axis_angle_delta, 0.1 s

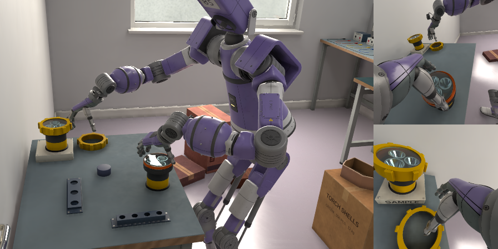R 571 -345 67, 8 19 -98, 79 -61 -5, 91, tips 15 -12 123, 21 94 125, 4 93 125, -13 93 121. L 390 87 120, -24 -22 -95, -54 84 -6, 96, tips 15 13 123, 21 -101 126, 4 -106 125, -12 -106 122. Base. Camera 880 1245 794, -42 -82 -40, -90 43 6

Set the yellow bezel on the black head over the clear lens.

right position: 0.0 0.1 0.0; rotation: 0.32 -0.95 -0.05 0.3; gripper: 7.0; thumb: 0.0 1.0 0.1; index: 0.0 -1.2 0.0; middle: 0.0 -1.2 0.0; ring: 0.0 -1.2 0.0
left position: 0.1 0.1 0.9; rotation: -0.54 0.46 0.71 0.7; gripper: 9.6; thumb: 0.0 0.0 0.0; index: 0.0 -0.5 -0.2; middle: 0.0 0.0 0.0; ring: 0.0 -0.2 0.0
